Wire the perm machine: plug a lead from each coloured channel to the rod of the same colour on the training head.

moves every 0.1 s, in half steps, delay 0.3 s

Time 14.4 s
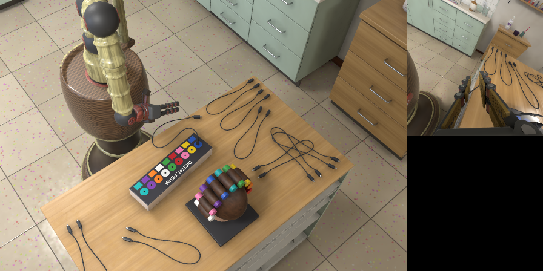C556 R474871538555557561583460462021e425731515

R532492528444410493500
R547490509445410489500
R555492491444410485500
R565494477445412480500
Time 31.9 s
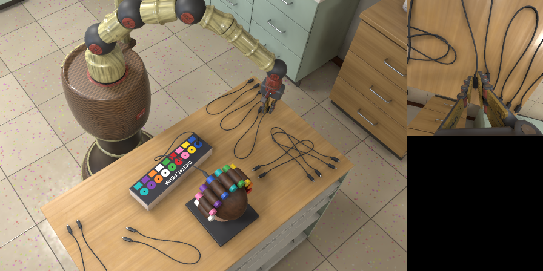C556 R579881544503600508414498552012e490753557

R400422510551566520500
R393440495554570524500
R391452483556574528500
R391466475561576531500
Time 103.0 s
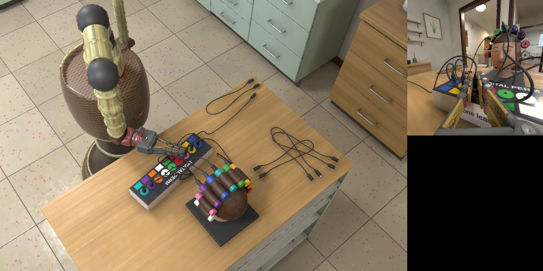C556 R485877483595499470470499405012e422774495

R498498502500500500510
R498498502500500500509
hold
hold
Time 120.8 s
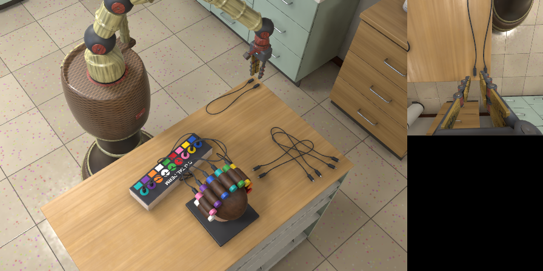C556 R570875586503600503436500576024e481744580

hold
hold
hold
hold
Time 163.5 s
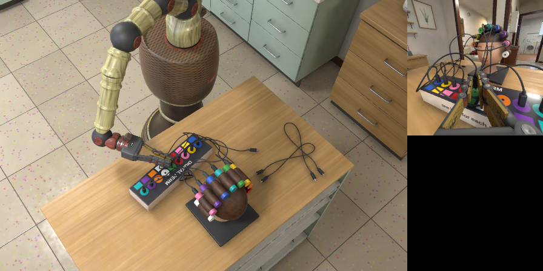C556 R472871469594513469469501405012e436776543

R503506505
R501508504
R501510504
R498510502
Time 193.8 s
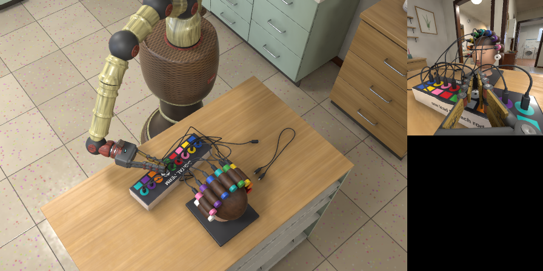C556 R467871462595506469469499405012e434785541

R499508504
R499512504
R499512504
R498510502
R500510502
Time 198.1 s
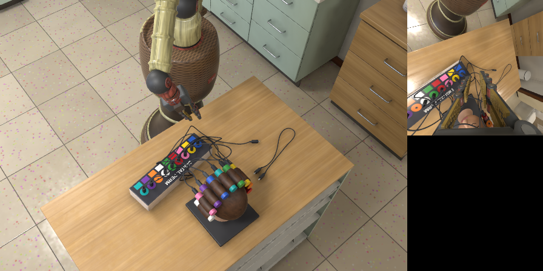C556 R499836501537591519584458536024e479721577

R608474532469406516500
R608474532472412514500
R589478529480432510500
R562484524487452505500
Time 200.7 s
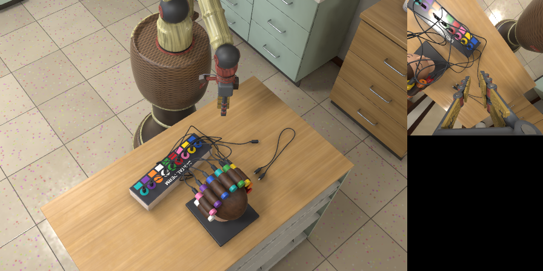C556 R524829501502600500500500600024e486713588

B484442500
B484444500
B485447500
B486451500
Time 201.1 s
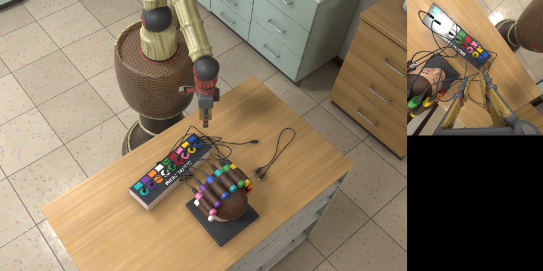C556 R506829487502600500500500600024e468713573

B488456500
B490463500
B492470500
B494478500
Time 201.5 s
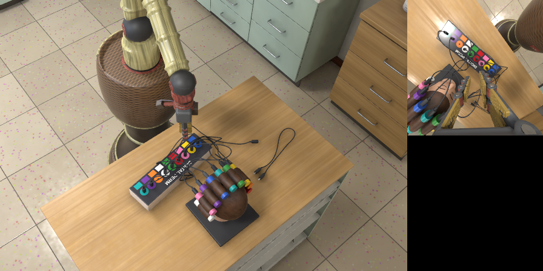C556 R490829474502600500500500600024e451713559

B496487500
hold
hold
hold
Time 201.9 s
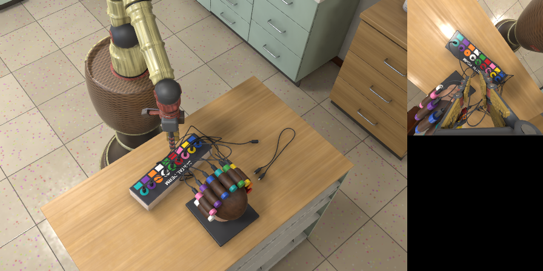C556 R478829464502600500500500600024e441713551

hold
hold
hold
hold
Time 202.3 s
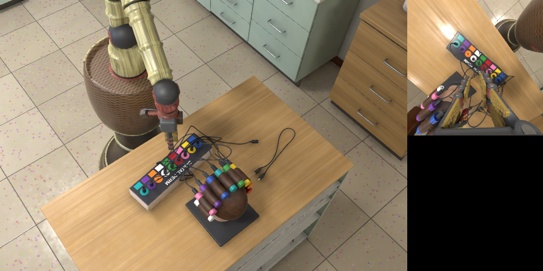C556 R478829464502600500500500600024e440713550

hold
R529506531
R559514562
R582516594
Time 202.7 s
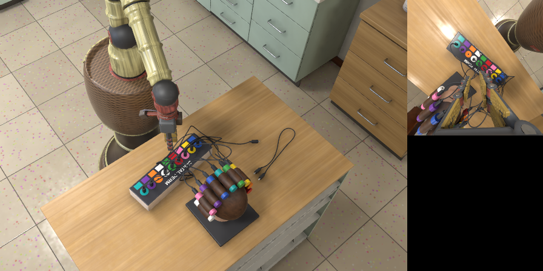C556 R477829463502600500500500600024e440713550

R589512611
R595514618
R600522613
R609534597
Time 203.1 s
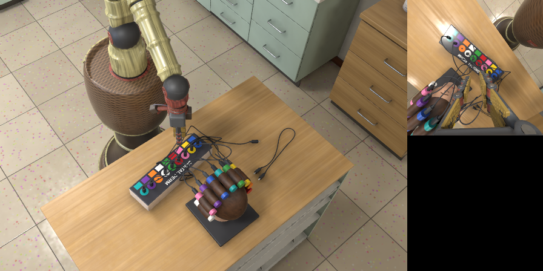C556 R485831470501600500500500600024e441712554

R616546579
R622558559
R625566545
R625572532
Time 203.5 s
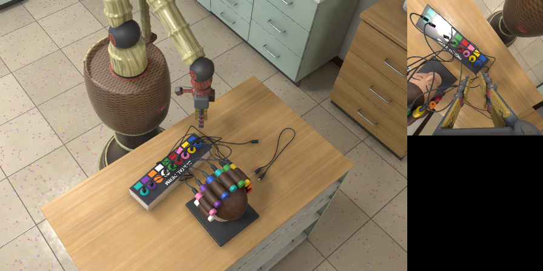C556 R505835493500600499500501600024e446712561

R623576525501498496500
R622582517
R617588514
R602600510
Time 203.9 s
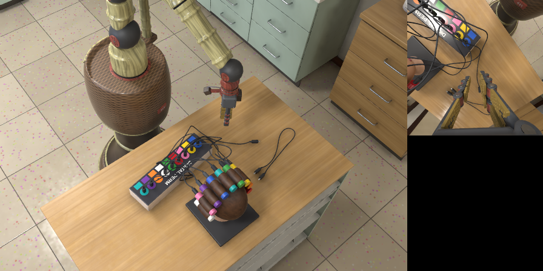C556 R530848504500600499500501600024e463720555

R581608508
R546596505
R515570503
R498534500
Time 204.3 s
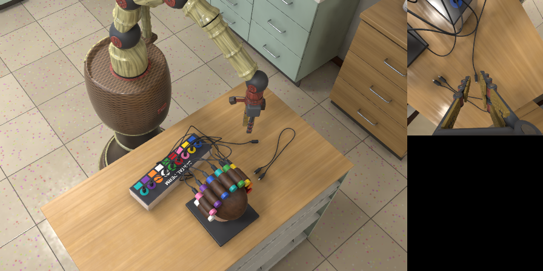C556 R557868507500600499499501600024e484734549

hold
hold
hold
hold
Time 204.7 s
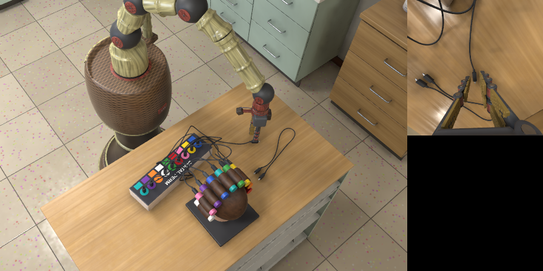C556 R563884508501600500499500600024e493743546

hold
hold
R495496497
R495498495
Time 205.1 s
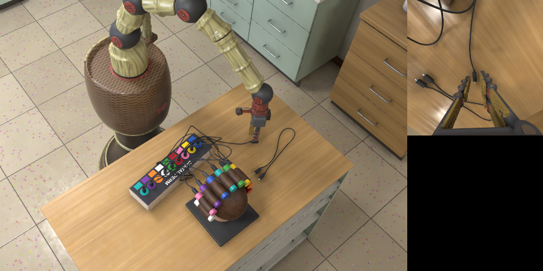C556 R563884508501600499499501600024e493744546

hold
hold
hold
R494512499500496500500
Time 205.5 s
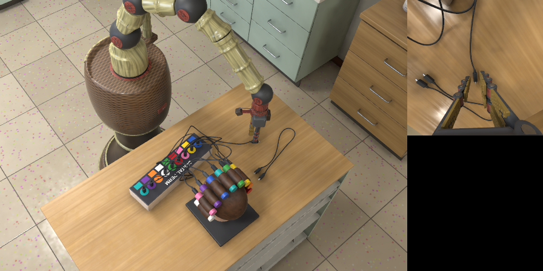C556 R563884508501600499499501600024e493744546

R490526500500492500500
R490532500
R496522499500498498476
R496514501
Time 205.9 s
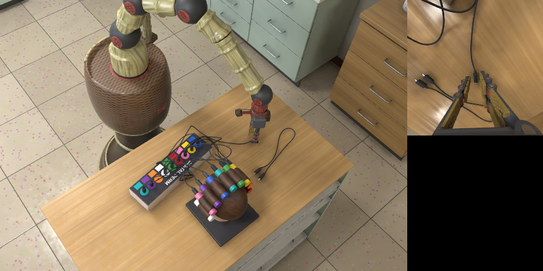C556 R562886508501600499497501600024e493744546

R496506501
hold
hold
hold
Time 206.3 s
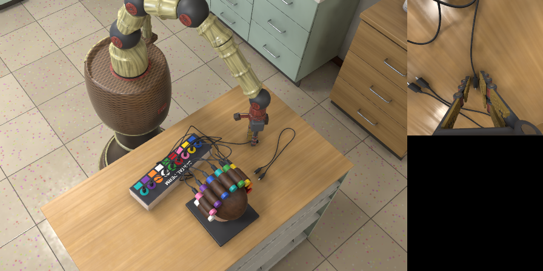C556 R562891508502600499495501600022e495747545

hold
hold
R498466498
R496432499500502500500
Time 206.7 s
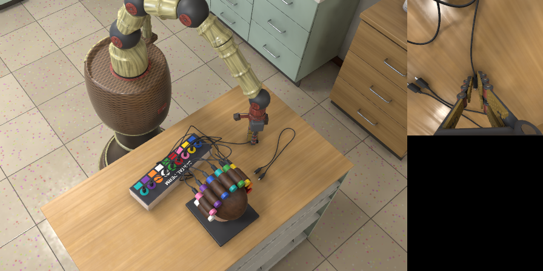C556 R562891508502600499495501600012e495747545

R489390494500504500500
R476370493502508502500
R473356487502510500500
R468354484502512502500
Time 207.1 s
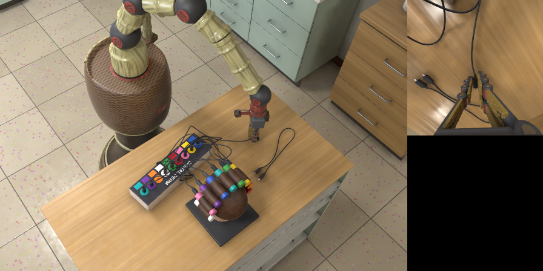C556 R562883507502600499496501600012e492744546

R466356484500514502500
R466356482500516502500
R466356482500516502500
R464358481502516502500
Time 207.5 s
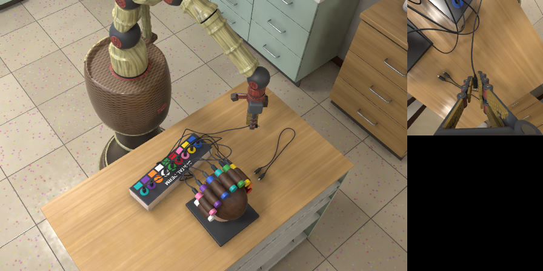C556 R556855505503600500503500600012e480729550

R461358477502516502500
R458360472502518502500
R452364465502518502500
R446370456502520500500
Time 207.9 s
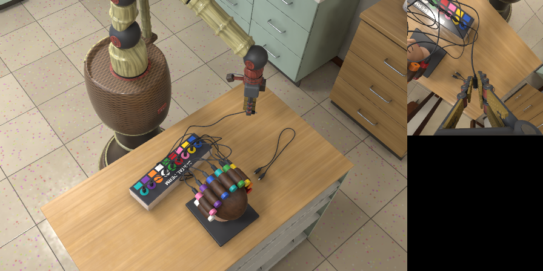C556 R549826502503600499514500599012e468718555

R442376444507520495500
R436384435512520487500
R430396422517520482500
R425410411519520482500
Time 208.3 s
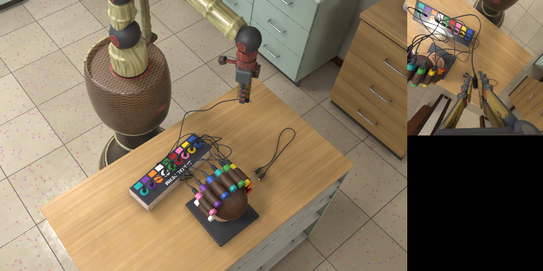C556 R540800494504600501527499596012e458711558

R421430401520518480500
R420448394522518479500
R415474390526518477500
R413500391528518476500
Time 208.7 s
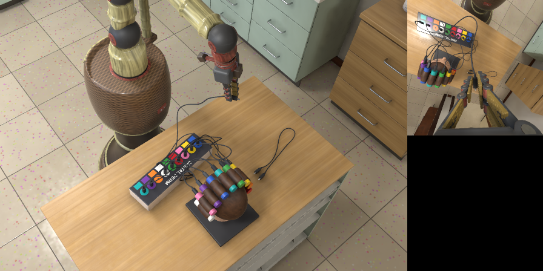C556 R526780479517598511539483591012e450708554

R414536397528518476500
R421562408530518476500
R432590424532516475500
R440606436532516475500
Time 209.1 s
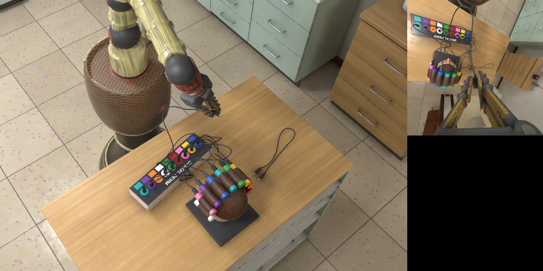C556 R510776457535590525545460580012e446712539

R449620449532514475500
R455624458532514475500
R461628467530512478500
R464630471531510480500
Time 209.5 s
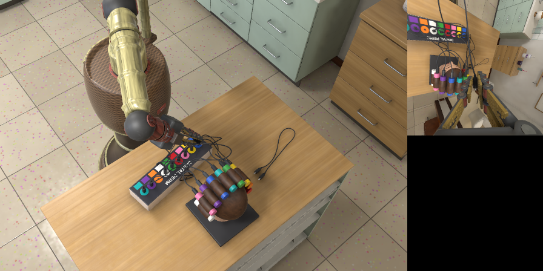C556 R496795441553576539544437563012e440723519

R466634474529508480500
R468634474529508480500
R473632475525508483500
R482632479524506485500
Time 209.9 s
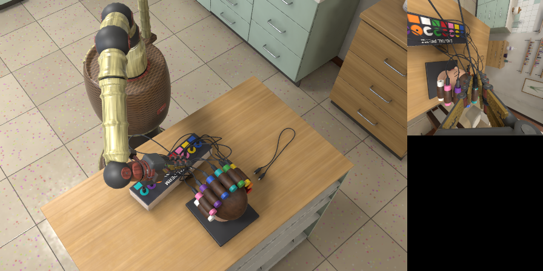C556 R488821433566556550537418544012e434741500

R504626487522506487500
R528616497518504490500
R546576505511502494500
R547536513
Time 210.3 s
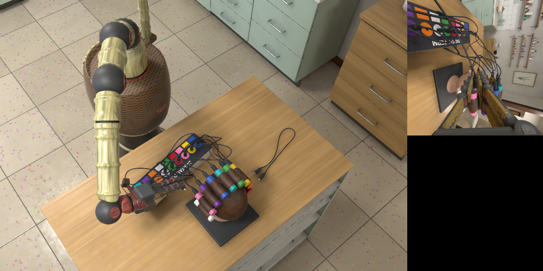C556 R483849428574538555527408526012e429767484

R531504512498502500500
hold
R500496502
hold
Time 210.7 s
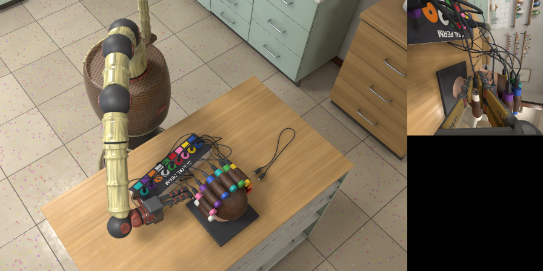C556 R492863428576531557524405519012e432785478

hold
R501496504
hold
R500494508
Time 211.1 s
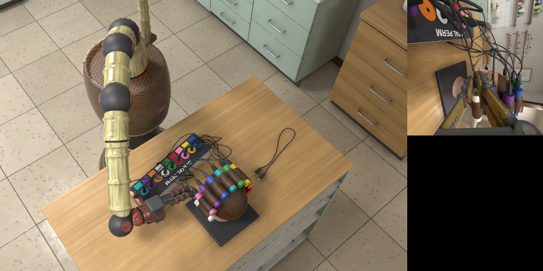C556 R492863428576531557524405519012e433784478

R502494508
R502494508
hold
hold
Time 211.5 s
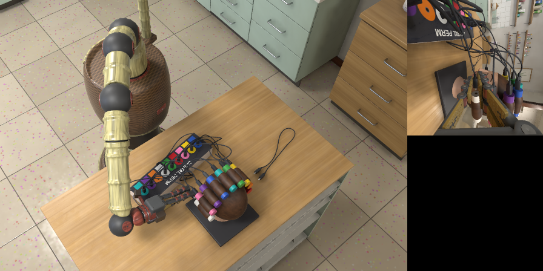C556 R492863429576531557524405519012e433784478

hold
R500496498498498498500
R498494492
R500494492
R503496495
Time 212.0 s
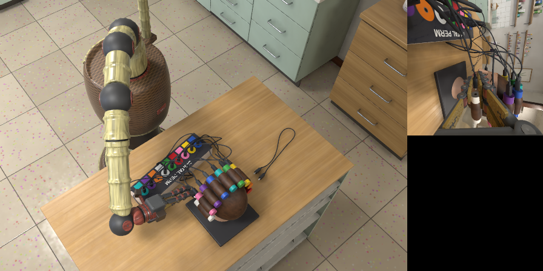C556 R492863429576531557524405519012e433783478

R507496496
R509494494
R509494492
R509496492500500500500
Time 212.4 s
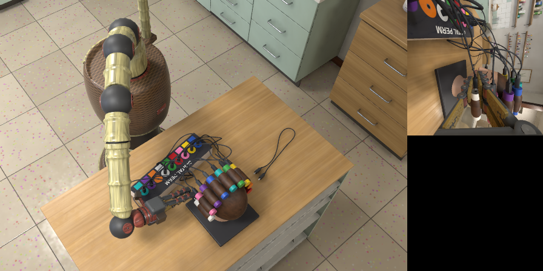C556 R493863427576531557524405520012e434785477

R510496490
R512496489
R510496490
hold
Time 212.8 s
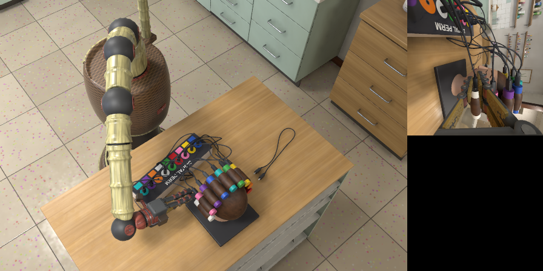C556 R494863425575531558524405520012e435788477

R502496502
R499496504
hold
R499496504
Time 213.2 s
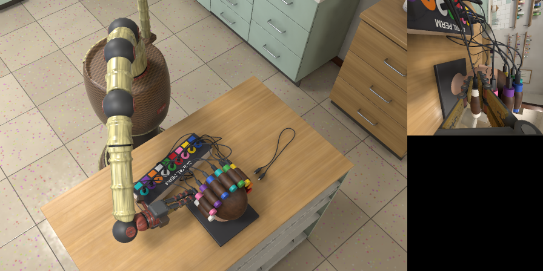C556 R495863424575531558523405520012e435790476

hold
hold
hold
R500496502500500500510
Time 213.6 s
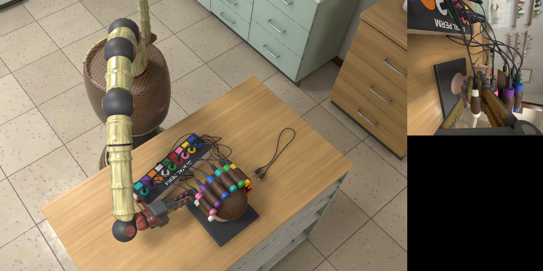C556 R495863424576531558524405520012e435789476

R500496502500500500509
hold
hold
hold
hold
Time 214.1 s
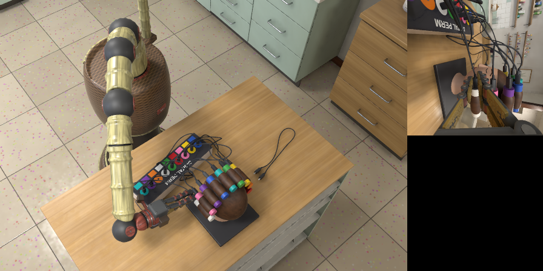C556 R495863424576531558523405520012e435789476

R493492504
R467476496498500502500
R443452489498502509500
R447410492496504521500
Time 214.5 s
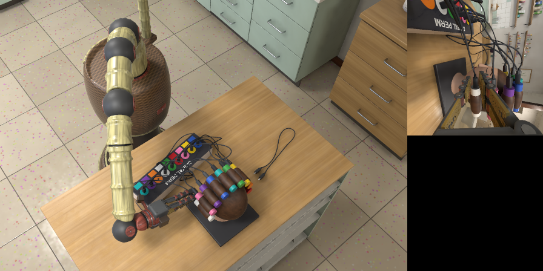C556 R495863424576531558524405520021e435789476

R476376505494508534500
R507358515492510544500
R527362523492512551500
R549380531490516553500
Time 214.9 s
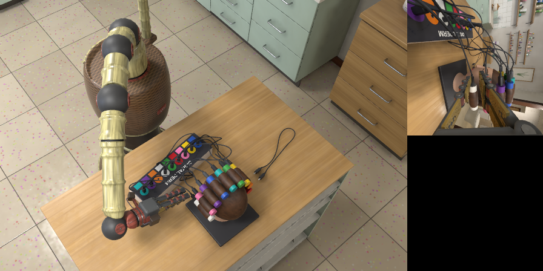C556 R486855422575536556530407521021e431780478

R571400541487520556500
R592426551485522556500
R603444557483526556500
R608464562482530554500
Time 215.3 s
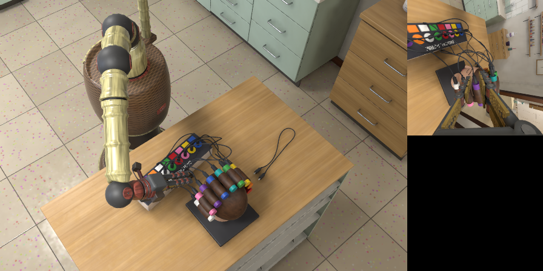C556 R491828426563562547560423521021e436749493

R610476562482532553500
R612488563481534549500
R616496563478536545503
R617504565478538541503
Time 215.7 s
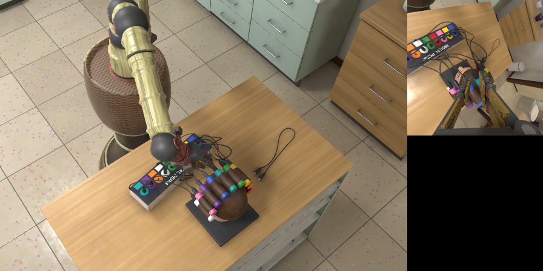C556 R511817437540587529588455514021e450730513

R617516566479540537500
R615532565481540528500
R610548562484540522500
R596574554490538512500
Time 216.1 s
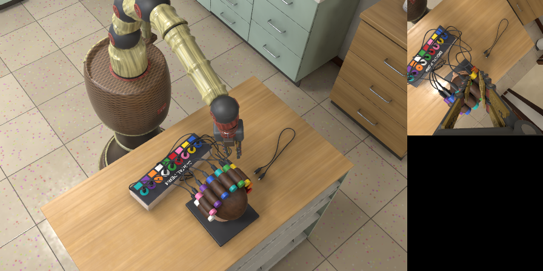C556 R535817448513599509599487494021e466725527

R583596547495538503500
R558616533497536496500
R540628525499534494500
R524636518501530496500
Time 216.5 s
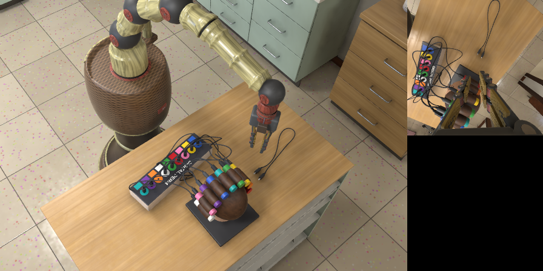C556 R558827461496600496595503468024e484732531

R521638512499528496500
R516640509499526496500
R512634508499522496500
R503604504499514496500
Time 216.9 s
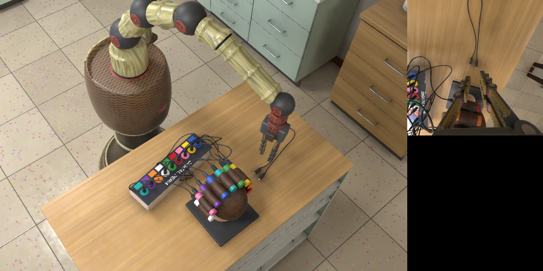C556 R568852466495600496584502446024e494744530

R496568501
R493530497
R492510500
hold
